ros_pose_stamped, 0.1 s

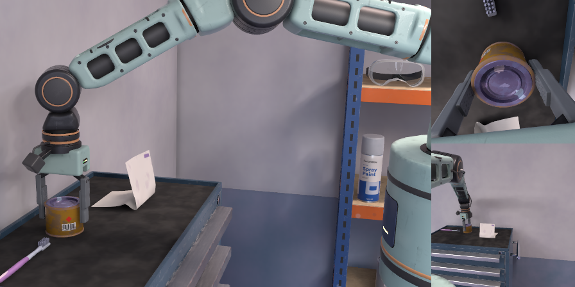R 742 202 30, 0 0 -100, 100 0 0, 67. Camera 271 1157 413, 19 -95 -23, -98 -21 2
pose: {position: {x: 0.7421, y: 0.2020, z: 0.0302}, orientation: {x: 0.708, y: 0.706, z: -0.001, w: 0.002}}
gripper: {position: 0.0673}

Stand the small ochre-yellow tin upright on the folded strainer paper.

pose: {position: {x: 0.7421, y: 0.2020, z: 0.0306}, orientation: {x: 0.708, y: 0.706, z: -0.001, w: 0.002}}
gripper: {position: 0.0576}
